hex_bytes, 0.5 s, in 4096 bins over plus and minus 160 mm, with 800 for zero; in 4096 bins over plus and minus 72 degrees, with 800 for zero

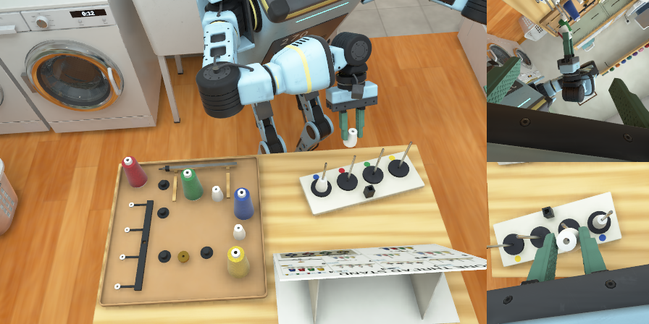R 223 799 611, 8 86 -50, -98 -2 -20, 27. L 542 690 645, -91 37 -15, -19 -73 -65, 110. Base. Camera 1008, -5 83 56, 100 6 0

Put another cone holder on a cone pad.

7B67BF86F8218027DBFFD800800800800800800000800800800
